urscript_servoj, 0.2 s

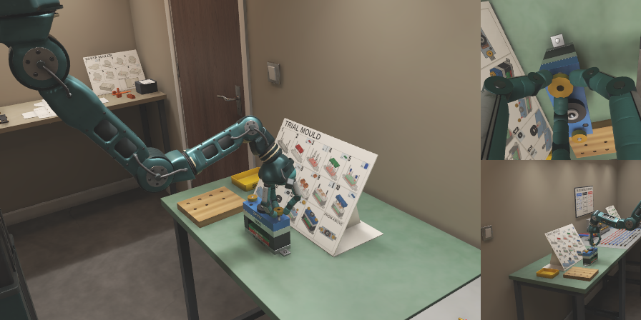R joints 2 27 81 -25 -76 -141, 579 -65 132, 0 0 -100, -74 67 0, 23, tips 0 -20 152, 17 10 152, -18 10 151. Torso joints 831. Base. Camera 17 -977 746, 41 82 -39, 88 -47 -7
servoj([0.0379, 0.4726, 1.4056, -0.4430, -1.3297, -2.4541])
rq_move(215)
set_thumb([0.000, -0.020, 0.152])
set_index([0.017, 0.010, 0.152])
set_middle([-0.018, 0.010, 0.151])
set_torso([0.831])
set_base([0.000, 0.000, 0.0000])

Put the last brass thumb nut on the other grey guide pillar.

servoj([0.0369, 0.4697, 1.3934, -0.4453, -1.3161, -2.4465])
rq_move(240)
set_thumb([0.000, -0.008, 0.146])
set_index([0.004, 0.000, 0.144])
set_middle([-0.006, 0.000, 0.144])
set_base([0.000, 0.000, -0.0002])
